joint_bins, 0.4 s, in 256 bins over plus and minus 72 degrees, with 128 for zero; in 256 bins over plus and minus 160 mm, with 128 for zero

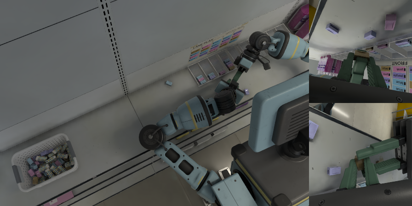R joints 112 38 -80 96 -46 76 25, 442 -55 1076, -40 66 -64, -32 55 77, 16. L joints 110 29 -76 127 -119 63 -137, 437 -48 1082, 41 -65 -64, 85 52 2, 28. Torso joints 430. Base. Camera 177 485 2136, 30 -16 -94, -44 -90 1

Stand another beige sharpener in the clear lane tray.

128 128 128 128 128 128 128 71 128 128 128 128 128 128 128 53 128 128 128 128
